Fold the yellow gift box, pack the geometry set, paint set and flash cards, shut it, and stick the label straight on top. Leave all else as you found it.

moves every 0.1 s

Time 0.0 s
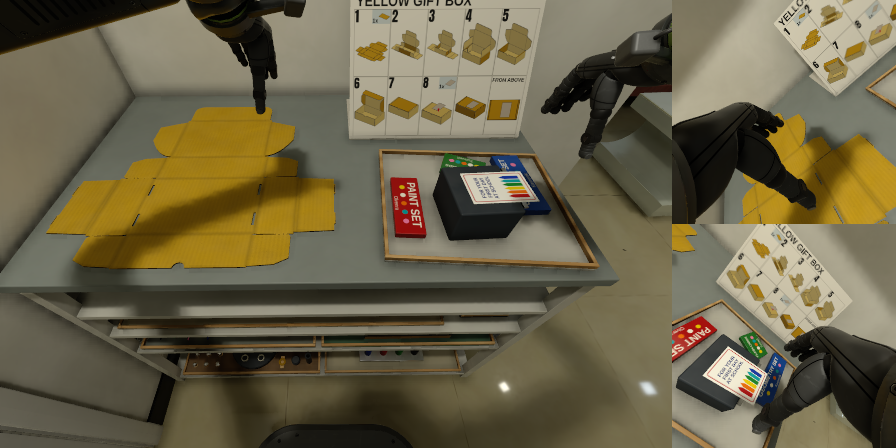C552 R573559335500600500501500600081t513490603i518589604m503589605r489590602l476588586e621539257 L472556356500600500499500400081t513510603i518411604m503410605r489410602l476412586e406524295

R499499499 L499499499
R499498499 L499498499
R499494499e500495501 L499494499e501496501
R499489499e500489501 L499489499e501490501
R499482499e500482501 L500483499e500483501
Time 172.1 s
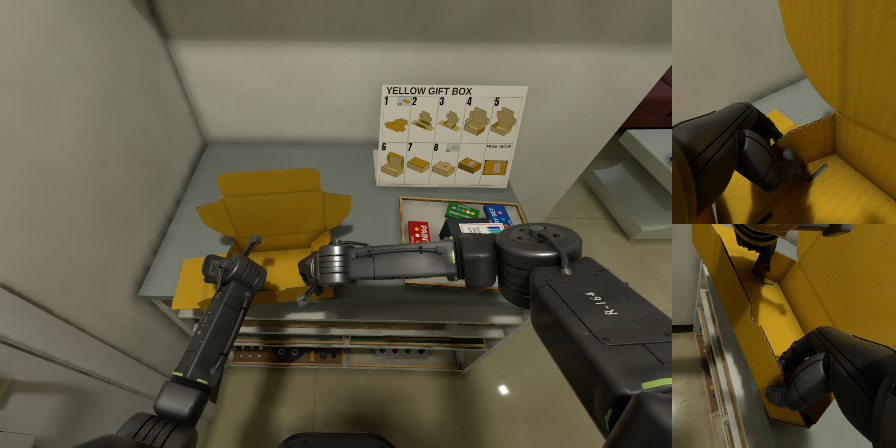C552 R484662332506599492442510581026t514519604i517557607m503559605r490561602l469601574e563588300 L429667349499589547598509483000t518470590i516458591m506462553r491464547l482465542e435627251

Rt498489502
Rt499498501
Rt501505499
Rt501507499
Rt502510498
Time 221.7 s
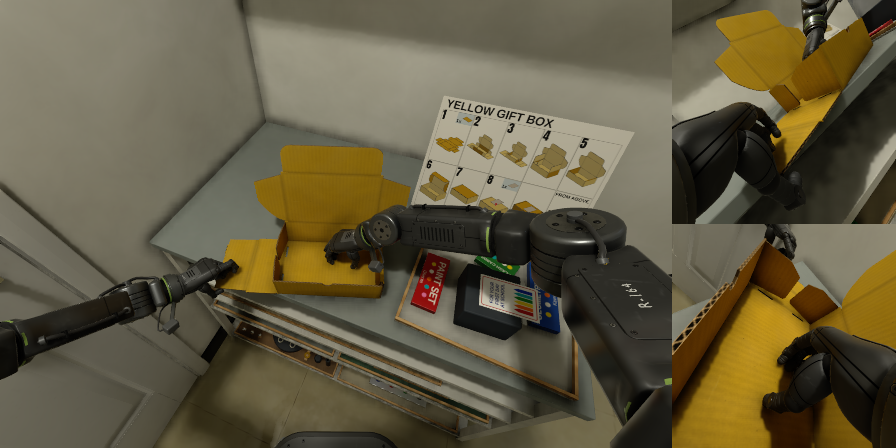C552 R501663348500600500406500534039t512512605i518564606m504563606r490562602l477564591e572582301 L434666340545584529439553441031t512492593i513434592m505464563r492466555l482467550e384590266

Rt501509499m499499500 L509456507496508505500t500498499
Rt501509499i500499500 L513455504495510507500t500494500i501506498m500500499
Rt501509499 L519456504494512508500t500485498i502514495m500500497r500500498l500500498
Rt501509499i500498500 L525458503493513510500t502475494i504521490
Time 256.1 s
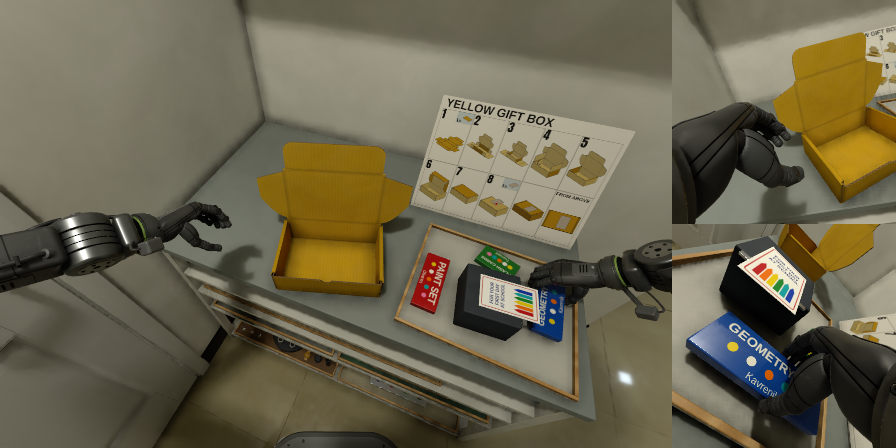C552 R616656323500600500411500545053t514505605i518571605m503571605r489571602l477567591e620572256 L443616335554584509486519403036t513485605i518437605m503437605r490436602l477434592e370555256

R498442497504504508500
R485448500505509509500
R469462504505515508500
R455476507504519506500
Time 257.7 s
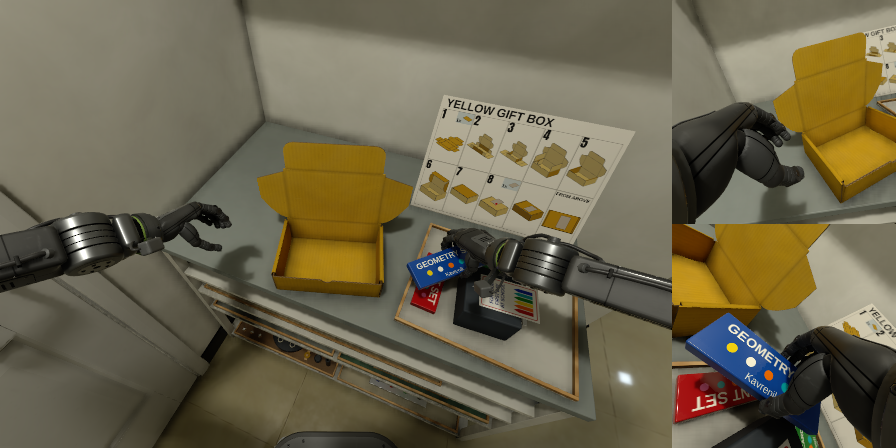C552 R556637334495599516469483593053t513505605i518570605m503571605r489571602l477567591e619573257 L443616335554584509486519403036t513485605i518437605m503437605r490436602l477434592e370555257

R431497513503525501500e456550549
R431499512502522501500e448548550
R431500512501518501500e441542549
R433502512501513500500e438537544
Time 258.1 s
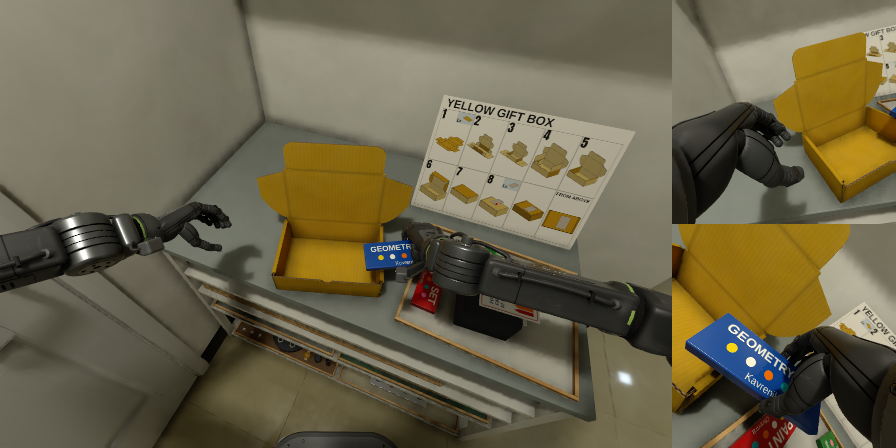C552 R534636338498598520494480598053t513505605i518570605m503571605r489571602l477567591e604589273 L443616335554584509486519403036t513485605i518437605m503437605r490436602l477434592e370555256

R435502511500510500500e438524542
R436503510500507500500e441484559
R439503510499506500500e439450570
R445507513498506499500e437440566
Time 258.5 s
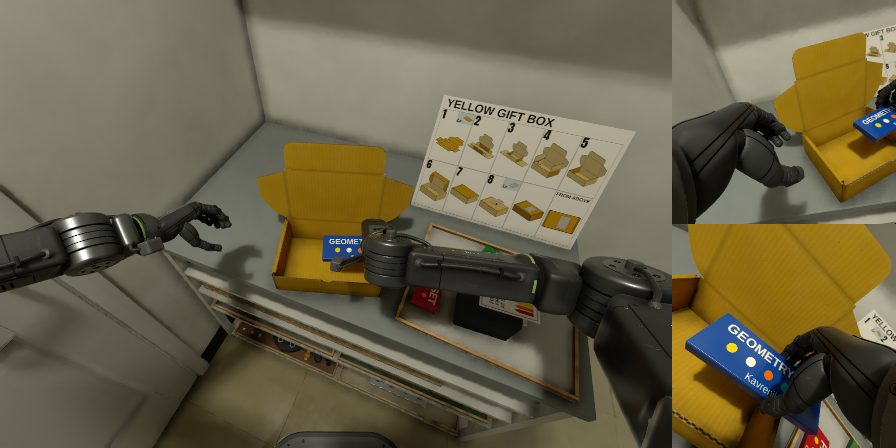C552 R511638342500598520504481598053t513505605i518570605m503571605r489571602l477567591e584588292 L443616335554584509486519403036t513485605i518437605m503437605r490436602l477434592e370555256

R456521514493505499500e441464542
R465537513487503500500e449494520
R478552508484501501500e463515504
R490558504485500502500e474524496
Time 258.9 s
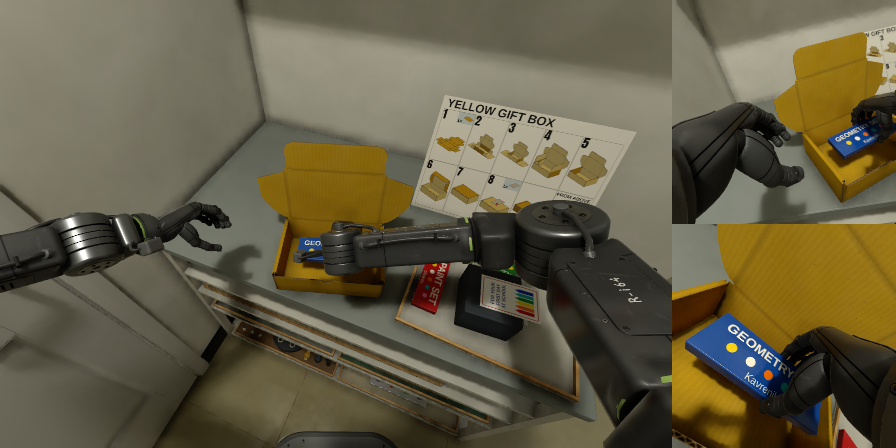C552 R499648347501600508509492599053t513505605i518570605m503571605r489571602l477567591e566581302 L443616334554584509486519403036t513485605i518437605m503437605r490436602l477434592e371555256

R498548500490500502500e485521493
R501532498
R502516498
R501506498
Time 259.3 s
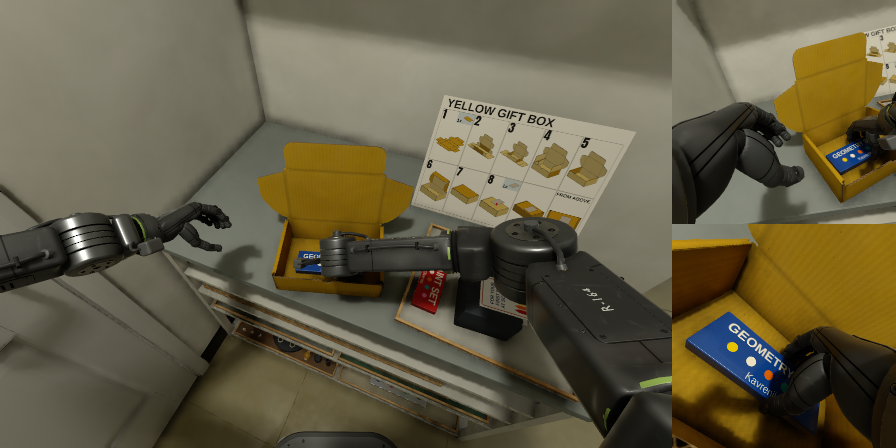C552 R498662347500600499509501600053t513505605i518570605m503571605r489571602l477567591e562587300 L443617334554584509486519403036t513485605i518437605m503437605r490436602l477434592e371555256

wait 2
Rt500523497
Rt500511500i500494500m500496500r500498500
Rt500499500i500501500m500501500r500501500
Rl500501500
Rt500499500i500502500m500502500r500502500l500502500
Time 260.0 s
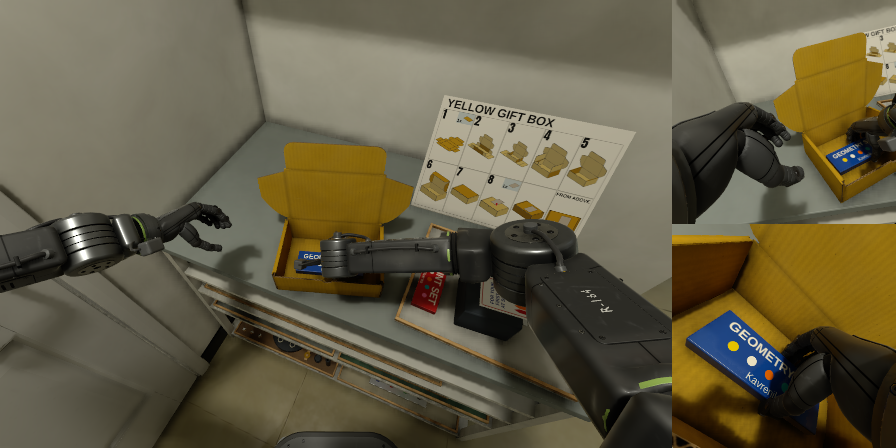C552 R498662347500600499509501600057t513503605i518572605m503573605r489572602l477568591e562587300 L443617335554584509486519403036t513485605i518437605m503437605r490436602l477434592e371555256

Rt500499500i500502500m500502500r500502500l500503500
R501500499t500497500i500503500m500503500r500504500l500504500
Rt500494500i500507500m500507500r500508500l500508500
Rt500496500l500510499
hold
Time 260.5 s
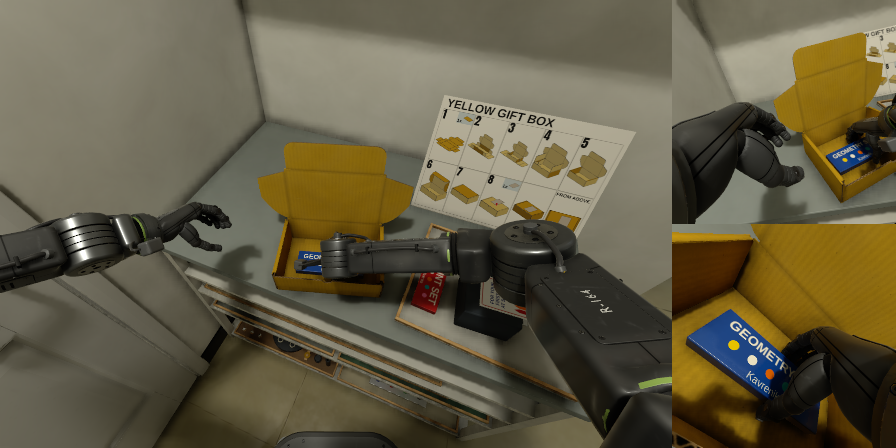C552 R498662347500600499509501600068t513498605i518579606m503579606r489580603l477577591e562587300 L443617334554584509486519403036t513485605i518437605m503437605r490436602l477434592e371555256

Rl500504498
Re502509495
R500499499e504523486
Re505536477
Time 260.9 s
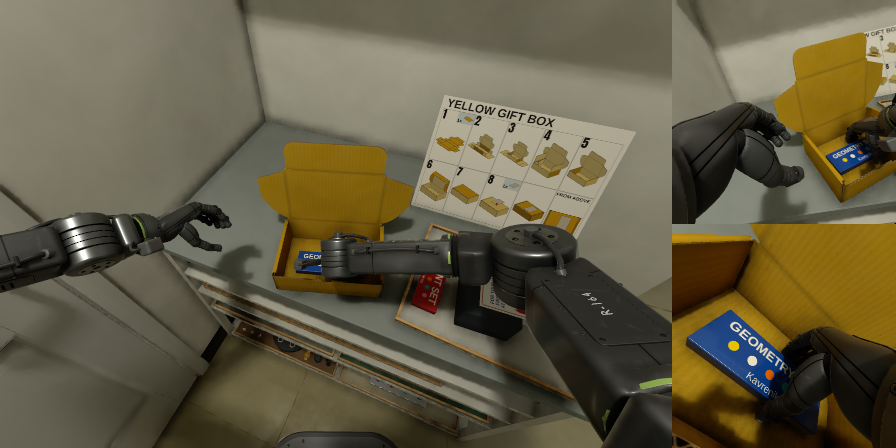C552 R498662347500600499508501600069t513498605i518580605m503580606r489581602l478578590e563590299 L443616334554584509486519403036t513485605i518437605m503437605r490436602l477434592e371555256

Re502543470
Re498544467
Re493542465
Re488540464
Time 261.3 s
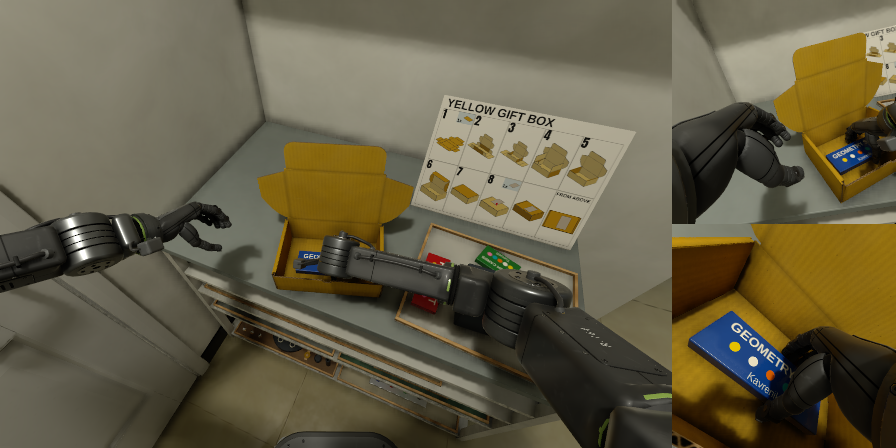C552 R497662347500600499508501600069t513498605i518580605m503580606r489581602l478578591e562604289 L443616335554584509486519403036t513485605i518437605m503437605r490436602l477434592e371555256

R502500499501500500500e483538462
R502494498502500500500e482532465
R501473498505500500500e490520477
R498451497508499500500e476525466
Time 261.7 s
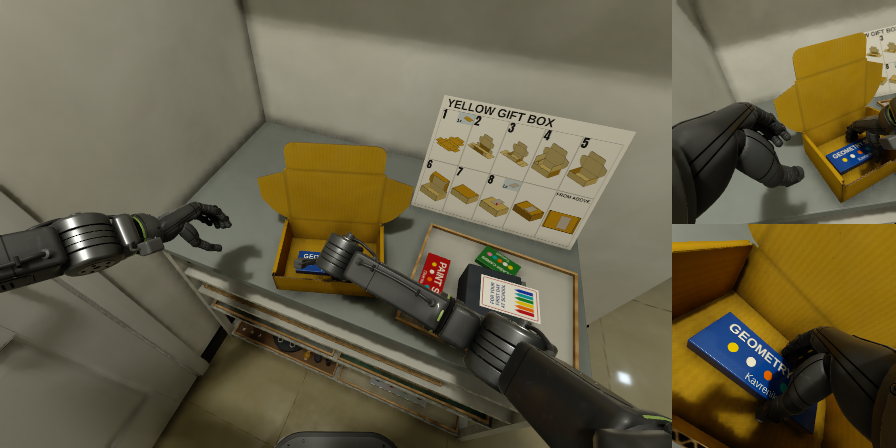C552 R498660347500600500508500600069t513498605i518580605m503580606r489581602l478578591e558615278 L443617335554584509486519403036t513485605i518437605m503437605r490436602l477434592e371555256

R505443497511499499500e465530454
R514446495512500499500e461530447
R529457492512498498500e484521456
R544468489510493499500
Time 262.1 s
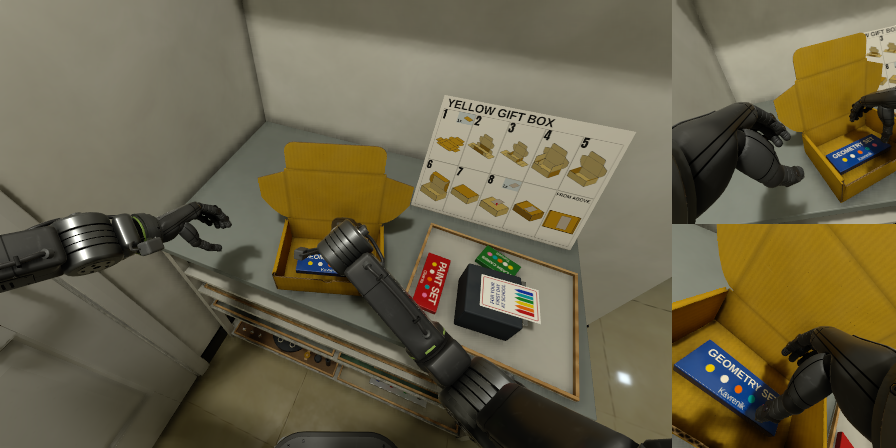C552 R501641346499599512507488599069t513498605i518580605m503580606r489581602l478578591e549623263 L443617335554584509486519403036t513485605i518437605m503437605r490436602l477434592e371555257

R557479487507486499500
R565487486504480499500
R565491485502476499500
R561493485500475500500
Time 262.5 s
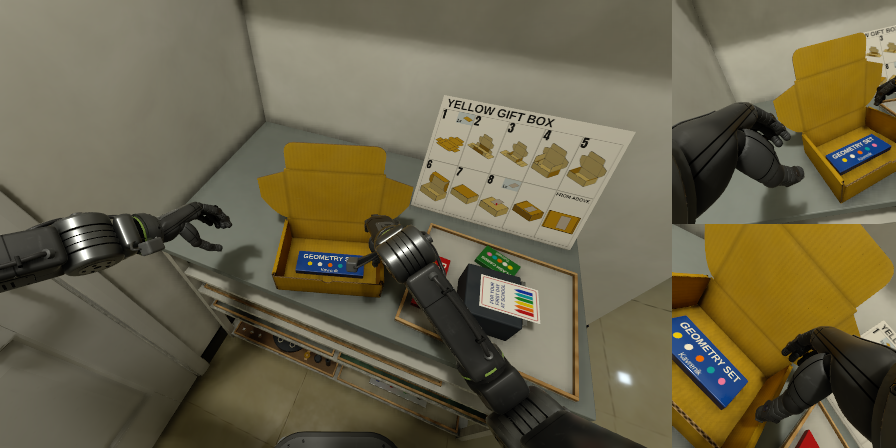C552 R520636342498598518487482597069t513498605i518580605m503580606r489581602l478578591e567624255 L443617335554584509486519403036t513485605i518437605m503437605r490436602l477434592e371555257

R550494485499475500500
R537496487499475500500
R525498488498475499500
R519500488498475499500
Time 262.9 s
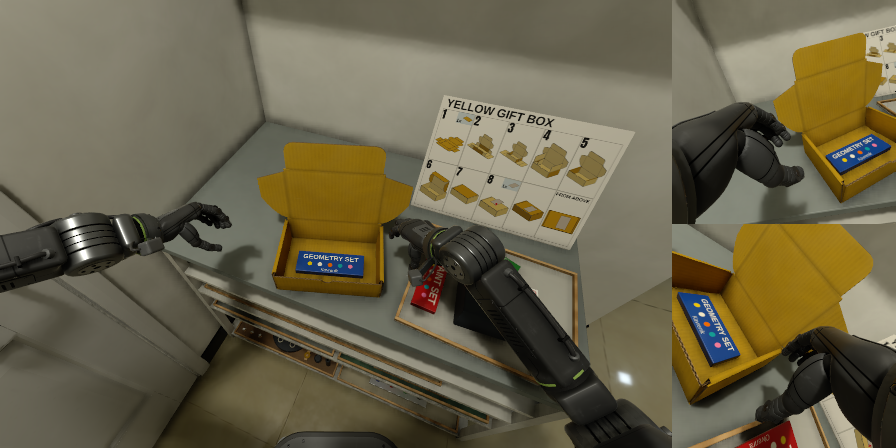C552 R533635338494598517463482591069t513498605i518580605m503580606r489581602l478578591e588617251 L443617335554584509486519403036t513485605i518437605m503437605r490436602l477434592e371555257

R518501489498475499500
R517501489498475500500
R517501489498475500500
R517501488497475499500
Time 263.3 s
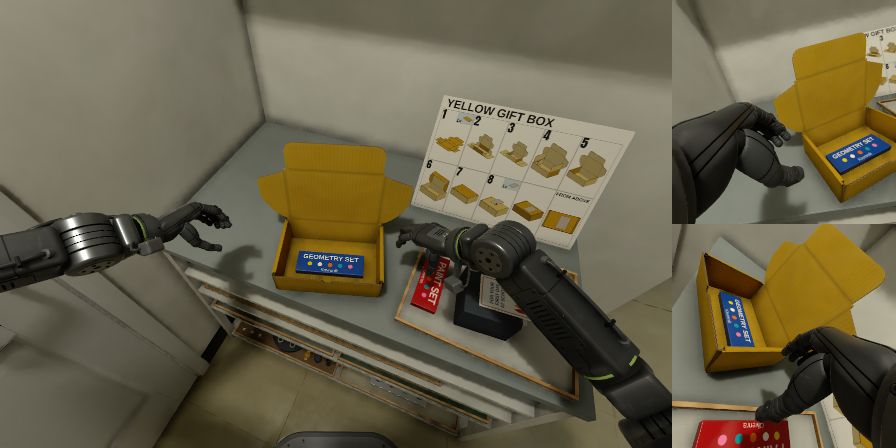C552 R539636334491599512436485575069t513498605i518580605m503580606r489581602l478578591e599609251 L443617335554584509486519403036t513485605i518437605m503437605r490436602l477434592e371555257

R517501488497475499500
R517502488497476498500
R519511487496477496500
R523524485494480491500
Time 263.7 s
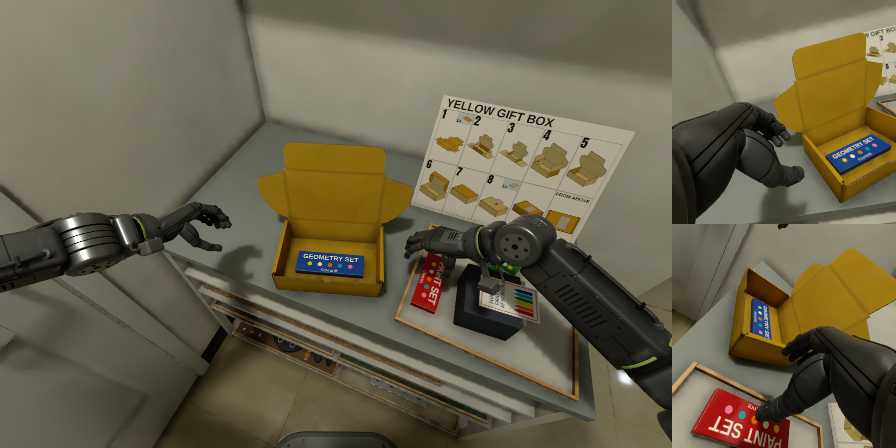C552 R545637330492599506417490555069t513498605i518580605m503580606r489581602l478578591e605602252 L443617335554584509486519403036t513485605i518437605m503437605r490436602l477434592e370555257

R521529485493485490500
R514521490
R506509495
hold
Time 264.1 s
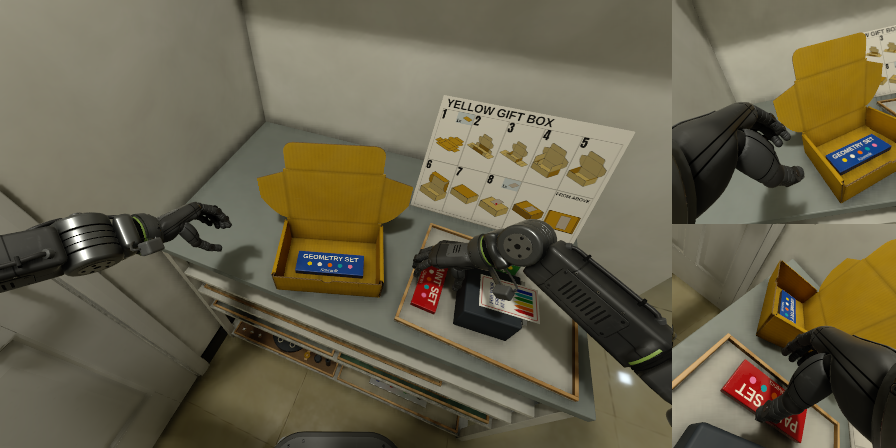C552 R550645326500600500410500544069t513498605i518580605m503580606r489581602l478578591e606600253 L443617335554584509486519403036t513485605i518437605m503437605r490436602l477434592e370555257

hold
hold
R500510500t499503500i500496500m500496500r500496500l499499500
R500521500
R500530501t500503500i500496500r500496500
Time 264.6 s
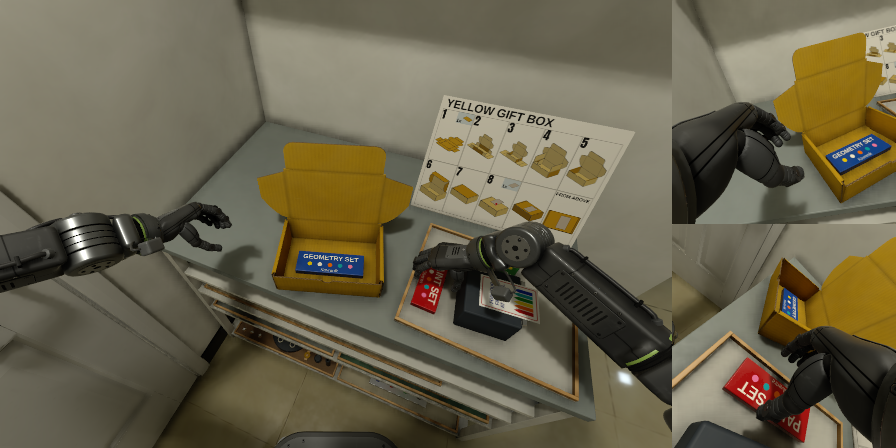C552 R550647326500600499410500544064t513500605i518577605m503577606r489578602l478575592e606601253 L443617335554584509486519403036t513485605i518437605m503437605r490436602l477434592e370555257

R500532501t500499500i500501500m500500499
R500529500t500506500i500497500m500498499
R500525499t500500499i500499500m500499500
R500519499t500503500i500498500m500498500
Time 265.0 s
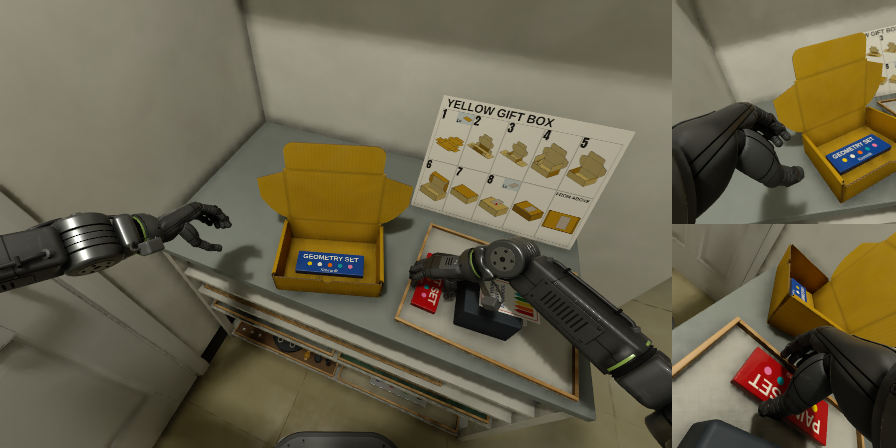C552 R550658327500600499410500544058t513504605i518575605m503575605r489576602l477574592e603605252 L443617335554584509486519403036t513485605i518437605m503437605r490436602l477434592e370555257

R500514499t501512500i500493500m500496500
R500508499t500500499i500501500m500501500
R500504499500500499500t500497500
hold
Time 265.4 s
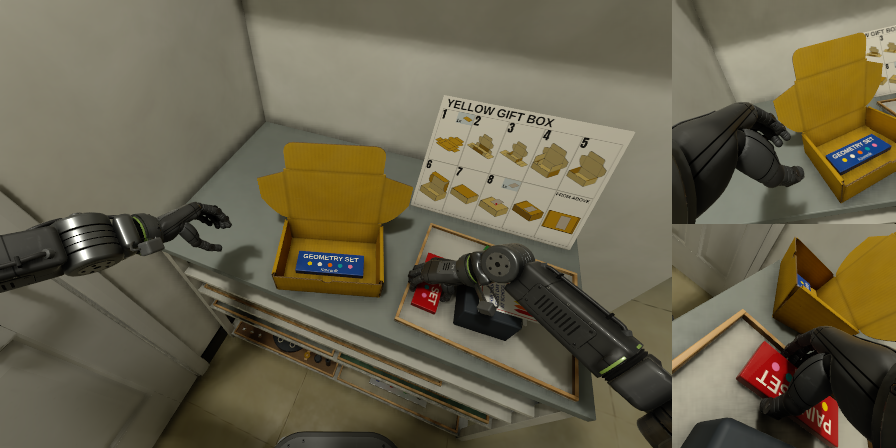C552 R550661327500600499410500544055t513506604i518574606m503574605r489576602l477574592e602606252 L443617335554584509486519403036t513485605i518437605m503437605r490436602l477434592e370555257

hold
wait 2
Rt500503500i500496500m500495501r500496500l500496500
Rl500496500
Rt500503500i500496500m500498501r500495500l499497500
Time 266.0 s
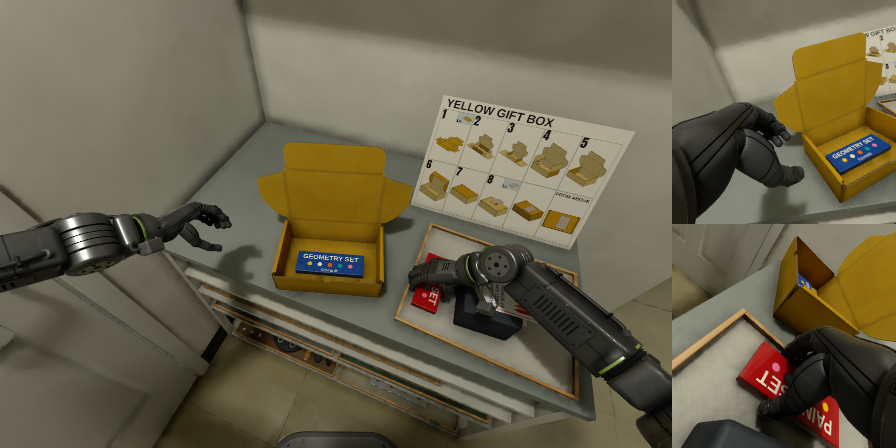C552 R550661327500600499410501544057t513504605i518574605m503573605r489574602l478571593e601606252 L443617335554584509486519403036t513485605i518437605m503437605r490436602l477434592e370555257

Rt500503500i500495500m500502500r500495500l499501499
R501499499t500498500r500495500l499502498
Rt499500500i500501500m500499500r501500500l499501498
Rt500513500i500496500m500495499r500499500l499499498
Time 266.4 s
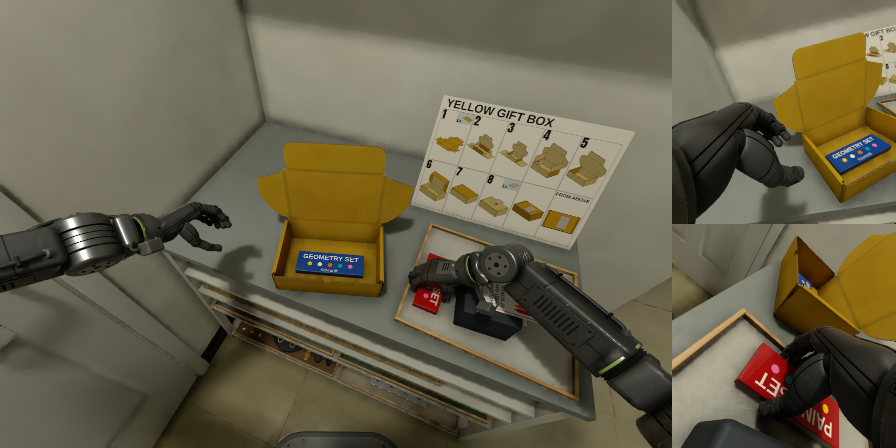C552 R550662327501600499410501544056t513503605i518570606m503572606r489570602l477569592e601606252 L443617335554584509486519403036t513485605i518437605m503437605r490436602l477434592e370555257

Rt501525498i500489499m500492499r500497499
Rt502532494i499484498m500491498
Rt502530494r501495499
Rt501530494i500483497m500489498l500498500
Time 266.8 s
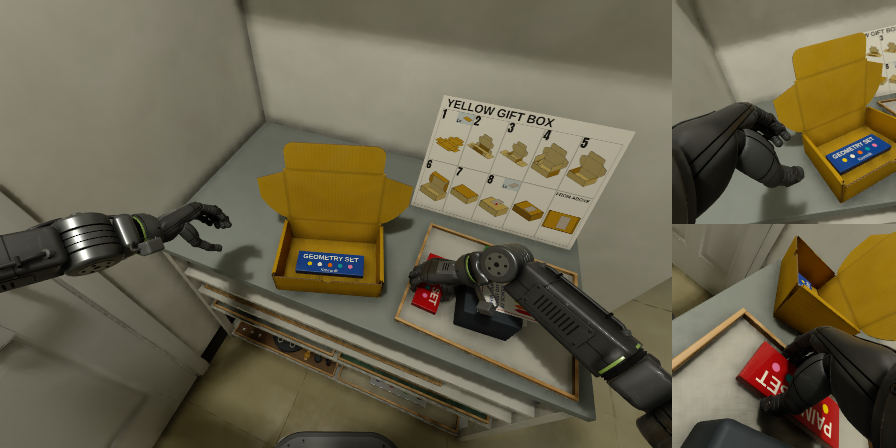C552 R550662327501600499410501544050t513507605i517570605m503570605r489570602l477568591e602606252 L443617335554584509486519403036t513485605i518437605m503437605r490436602l477434592e370555257

Rr501495500
hold
hold
R500495499
R500487499
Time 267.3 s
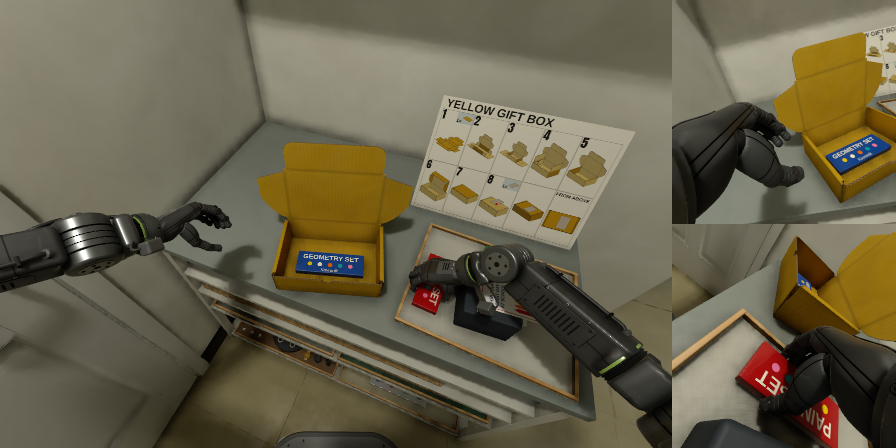C552 R550661327501600499410501544050t514507605i518569605m503570605r490570602l477566591e602606252 L443617335554584509486519403036t513485605i518437605m503437605r490436602l477434592e370555257

R500468499501500503500
R500451500503500505500
R496442501504503507500
R491445503504507508500
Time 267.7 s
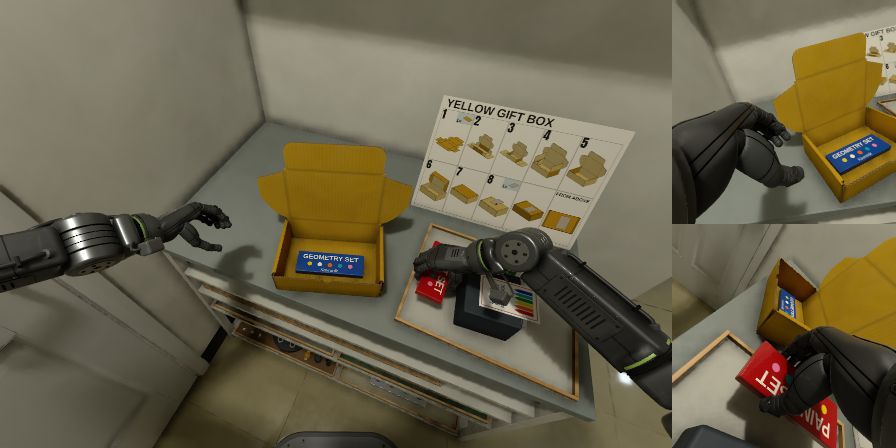C552 R549646327496600503411495545050t514507605i518569605m503570605r490570602l477566591e606602252 L443617335554584509486519403036t513485605i518437605m503437605r490436602l477434592e370555257

R484458506504513508500t499530494m501490498
R478472508504518507500
R477485508503521505500
R478493507503523503500
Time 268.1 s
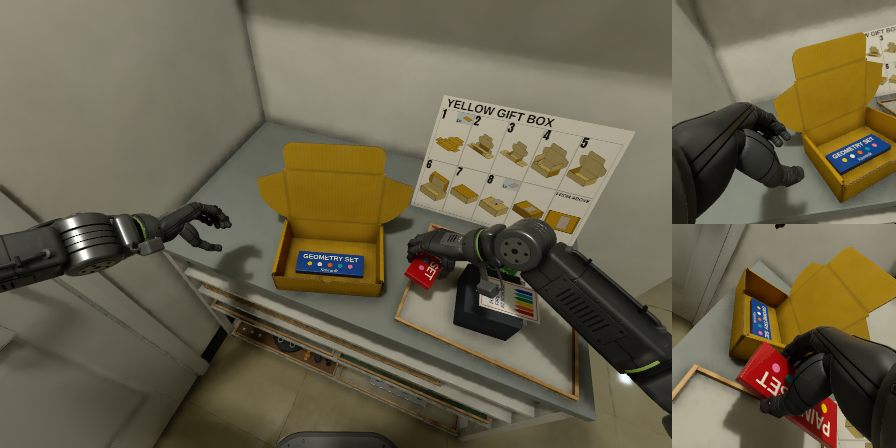C552 R543637330490599508422487562050t512506605i518569605m504570605r490570602l477566591e606602251 L443617335554584509486519403036t513485605i518437605m503437605r490436602l477434592e370555257

R480497507503523502500
R480499506503523501500
R480499507502523501500
R480499507502524501500
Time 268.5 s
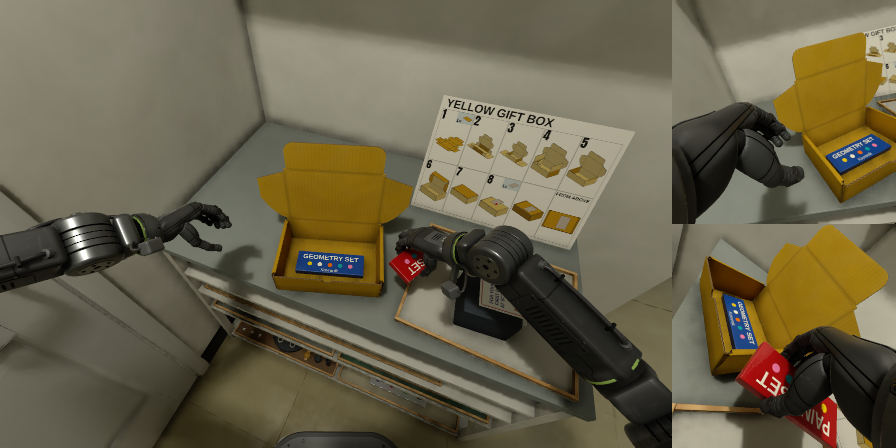C552 R536636333491599513442484580050t512506605i518569605m504570605r490570602l477566591e599609250 L443617335554584509486519403036t513485605i518437605m503437605r490436602l477434592e370555257

R480499507502524501500
R480499506502524501500
R480499506502523500500
R480499506502523500500
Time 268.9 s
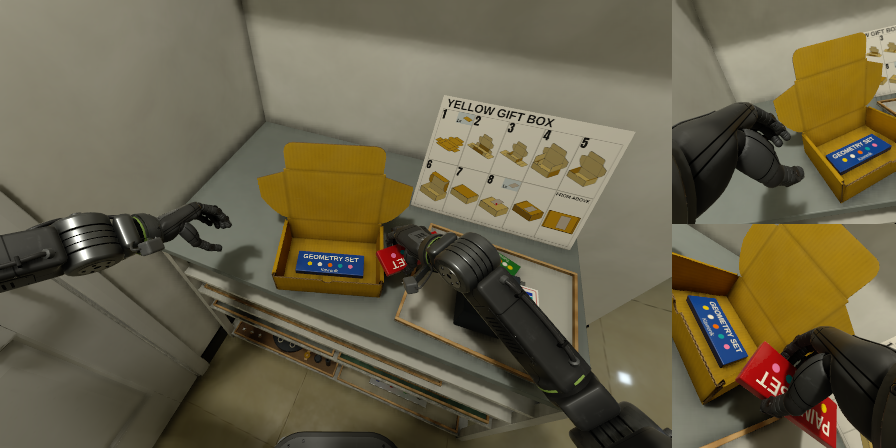C552 R530636336494598517466482592050t512506605i518569605m504570605r490570602l477566591e587618250 L443617335554584509486519403036t513485605i518437605m503437605r490436602l477434592e371555257

R480499507502523500500
R478500507502523500500
R472500508502521500500t502531494i499484498
R463501508501518500500
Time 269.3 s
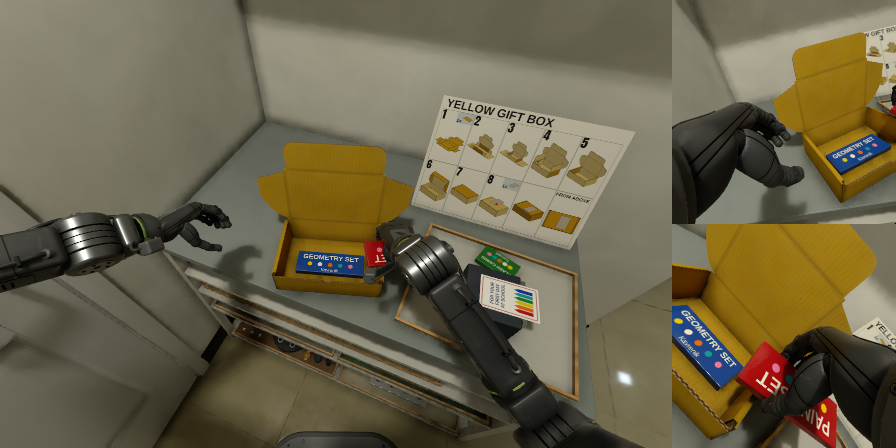C552 R522636339498598520491480598050t513507605i518569605m504570605r490570602l477566591e571624251 L443617335554584509486519403036t513485605i518437605m503437605r490436602l477434592e371555257

R451501510501514500500
R441502512500511500500
R435502512500508500500
R433504513499507500500e445491526
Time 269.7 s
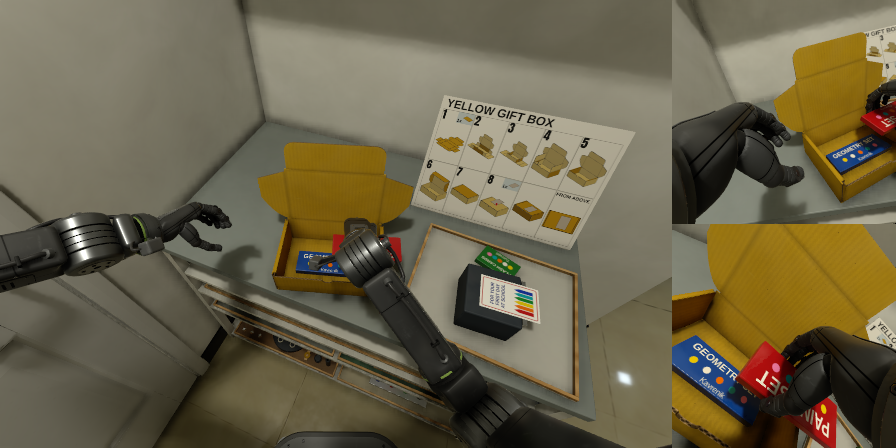C552 R503637343500598520504480598050t513507605i518569605m504570605r490570602l477566591e552626257 L443617335554584509486519403036t513485605i518437605m503437605r490436602l477434592e371555257

R438514513495505500500e456486532
R446527513490503500500e467481537
R464544510485501501500e485481537
R482553506483500502500e499482533
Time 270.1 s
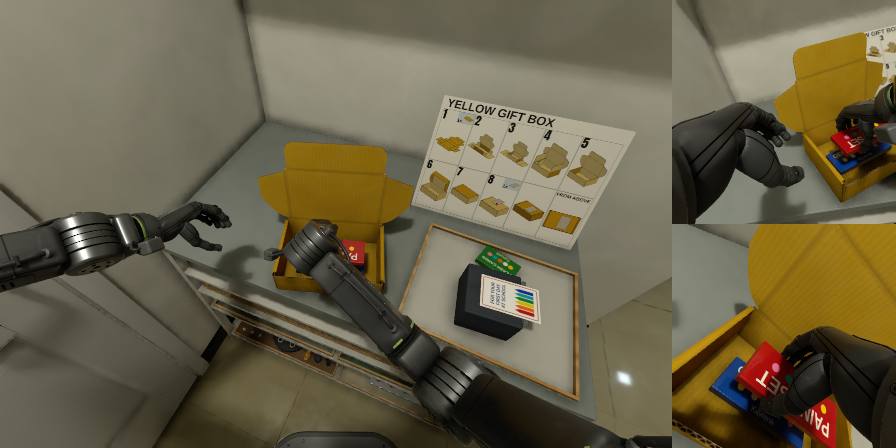C552 R486647347501600508508492599050t513507605i518569605m504570605r490570602l477566591e539620268 L443616335554584509486519403036t513485605i518437605m503437605r490436602l477434592e371555256

R496547503e507487524
R502533500493500501500e508492514
R503517499
hold
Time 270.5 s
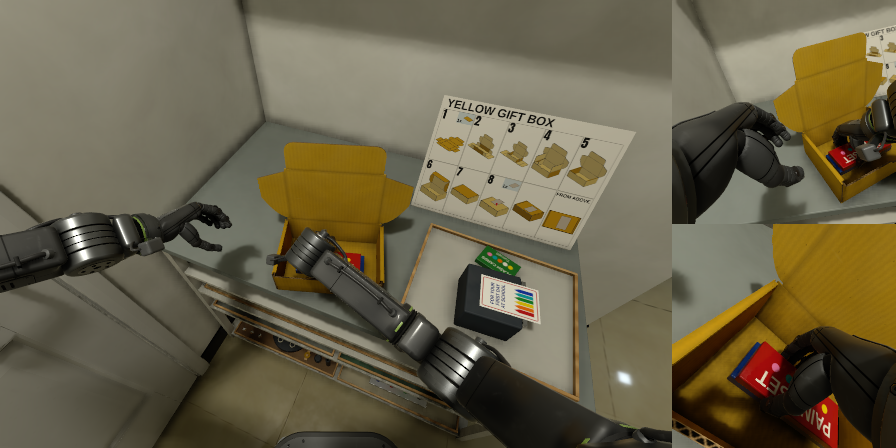C552 R485658347500600500508500600050t513507605i518569605m504570605r490570602l477566591e541617274 L443617335554584509486519403036t513485605i518437605m503437605r490436602l477434592e371555256

hold
R501500499
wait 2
Rt500516498i500492499m500495499r500498500
Rt499500500i500499500m500499500r500500501
Rt500499500i500501500m500501500r500501500l500501500
Rt500499500i500502500m500502500r500502500l500502500
Rt500499500i500502500m500503500r500503499l500503500
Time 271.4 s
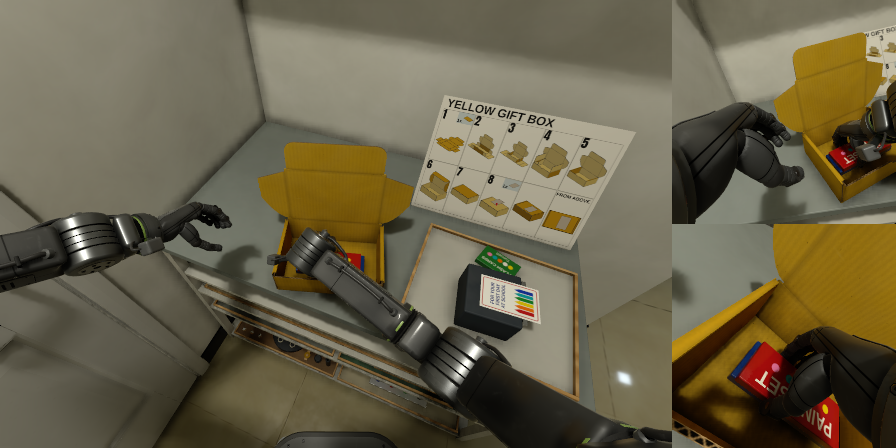C552 R485658347500600499508501600054t513504605i518571605m504571605r490571603l477566591e541617274 L443617335554584509486519403036t513485605i518437605m503437605r490436602l477434592e371555256

Rt500498500i500503500m500503500r500503500l500504500
Rt500493500i500508500m500508500r500509500l500509500
Rt500493500i500509500m500509500r500509500l500512498
hold
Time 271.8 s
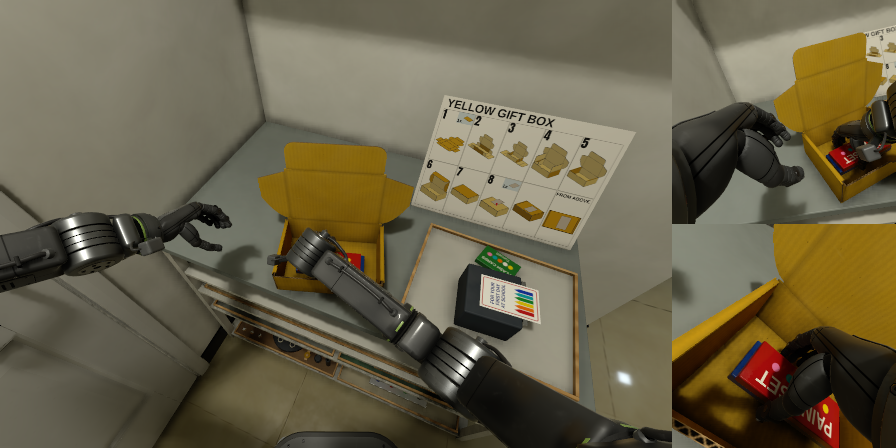C552 R485658347500600499508501600070t513497605i518580605m504580605r490581602l477579590e542617274 L443617335554584509486519403036t513485605i518437605m503437605r490436602l477434592e371555256

Rl500506498
R501487499502500500500e506497506
R499466498506499500500t500501500e499501498
R504448497511499500500e487511477
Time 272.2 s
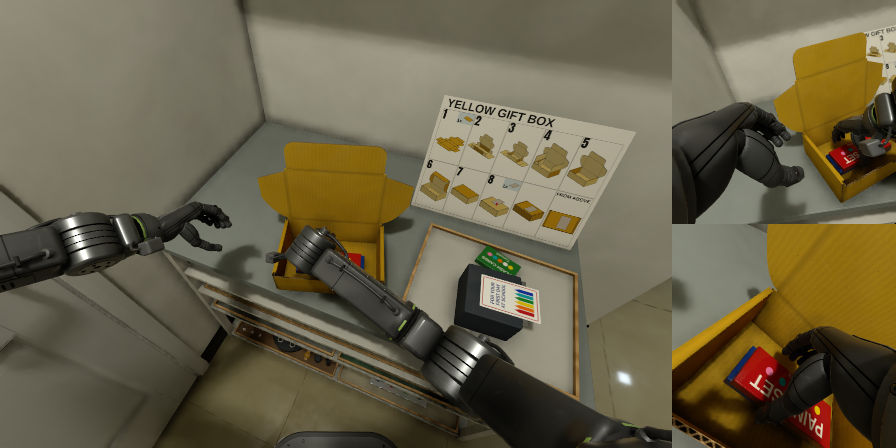C552 R485655347500600502508498600072t513496605i518581605m504582605r490582602l477581589e543617275 L443617335554584509486519403036t513485605i518437605m503437605r490436602l477434592e371555256

R515441494515500499500e483519462
R532451492515503498500e489521457
R550468490510506498500e498519459
R561484489505509498500e504516461
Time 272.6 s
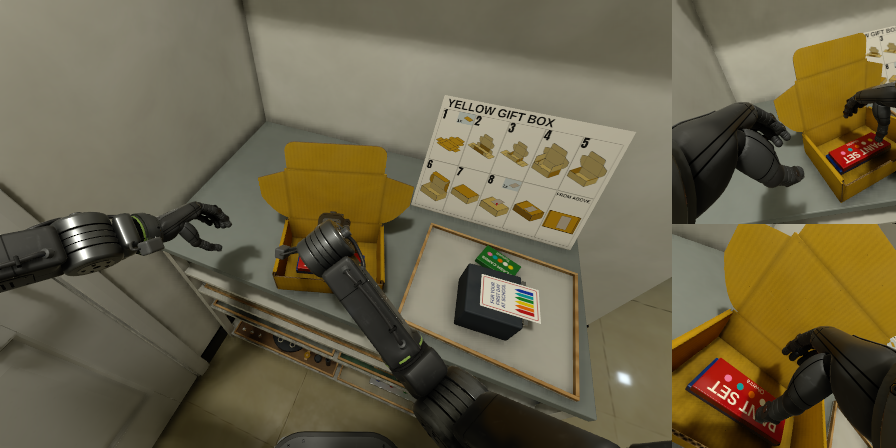C552 R495637346501598517511483598072t513497605i518581605m504582605r490582602l477581589e539623262 L443616335554584509486519403036t513485605i518437605m503437605r490436602l477434592e371555257

R567492488502510499500e506513463
R568495488501511499500e507510467
R569496488500511499500e508508470
R569497488500512499500e508506475
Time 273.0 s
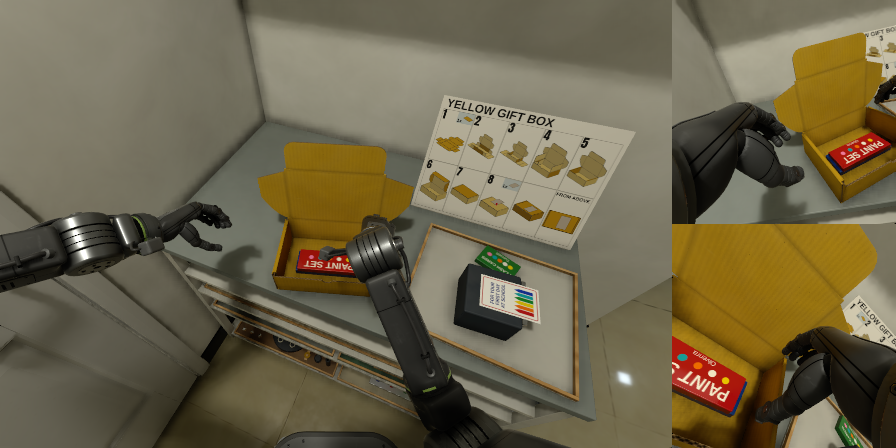C552 R517635342503598518522482596072t513497605i518581605m504582605r490582602l477581589e541627250 L443617335554584509486519403036t513485605i518437605m503437605r490436602l477434592e371555257

R569497490499512499500e509505480
R569498494499513499500e508503487
R569500499499514500500e507502495
R569501502498515500500e506500501
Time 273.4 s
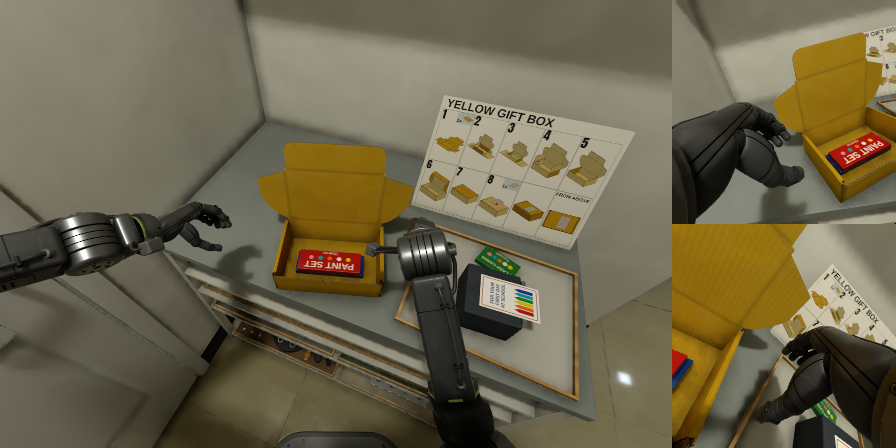C552 R537635340505598517534482592072t513497605i518581605m504582605r490582602l477581589e544629245 L443617335554584509486519403036t513485605i518437605m503437605r490436602l477434592e371555257

R569502504498515500500e506500506
R569501505498515500500e507498510
R569502505498515500500e508498513
R570501505498516500500e510497516
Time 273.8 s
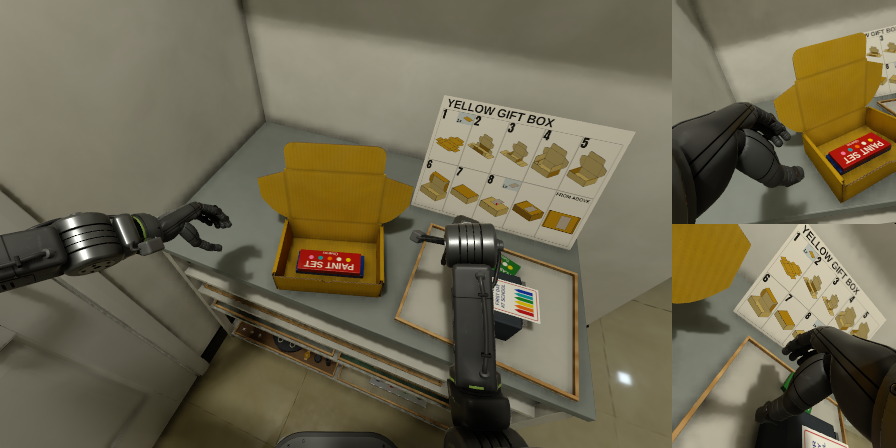C552 R562635342507599513551485585072t513497605i518581605m504582605r490582602l477581589e547628247 L443617335554584509486519403036t513485605i518437605m503437605r490436602l477434592e371555257

R570501505498516500500e513496518
R569502505498516501500e516495520
R569502505498515501500
R565510504496515503500
